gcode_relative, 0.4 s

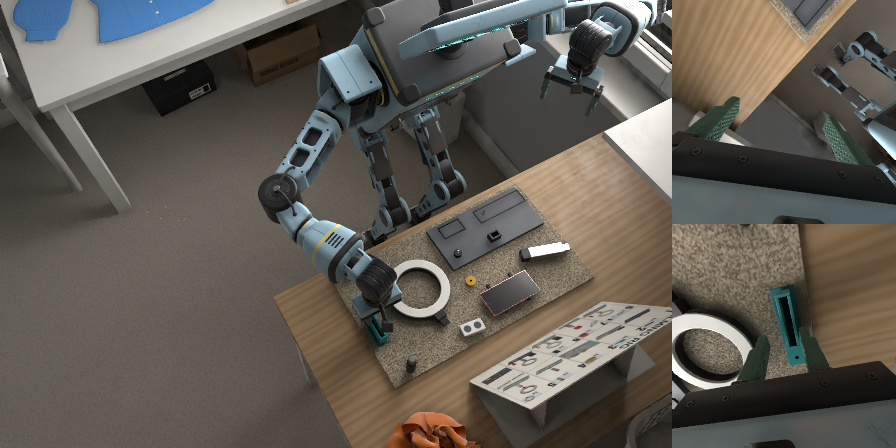R 542 -440 835, 1 1 -100, 0 -100 -1, 39. L 342 239 1041, 0 0 -100, -86 -50 0, 110. Base. Camera 1039 -736 2267, -47 20 -86, 47 88 -5

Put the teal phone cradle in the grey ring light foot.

T1 G91 G1 X1.3 Y-8.6 Z-5.2 A-0.3 B0.6 C-0.1 S39.1
